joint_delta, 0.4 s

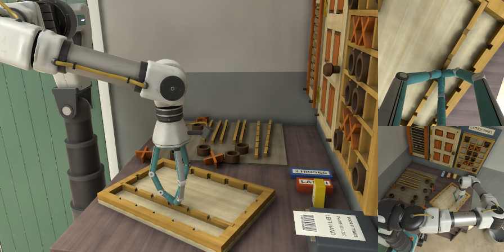R joints 96 76 -115 94 -91 70 -44, 450 -440 38, 1 0 -100, -48 -88 0, 0, tips 0 -4 199, 4 3 198, -3 3 198. Torso joints 441. Base. Camera 600 -1120 458, -15 93 -32, 99 14 -4

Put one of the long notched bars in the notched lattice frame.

R497502505501498501499533t500521492i474485488m527484488 T499 B500500500
